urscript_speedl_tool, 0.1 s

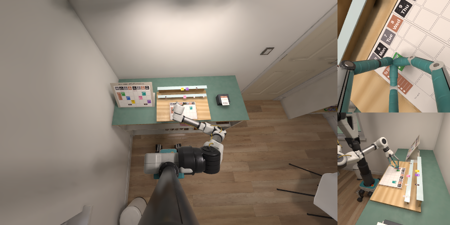R 78 1111 514, -2 88 47, 3 47 -88, 1, tips 0 -8 200, 5 3 198, -5 3 198. Base. Camera 1194, 0 93 38, 100 0 0

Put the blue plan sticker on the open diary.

speedl(in_tool([0.048, 0.077, 0.010, -0.27, 0.01, -0.03]), a=5)
rq_move(255)
set_thumb([0.000, -0.002, -0.009])
set_index([0.000, 0.000, 0.000])
set_middle([0.000, 0.000, 0.000])
set_base([0.000, 0.000, 0.00])
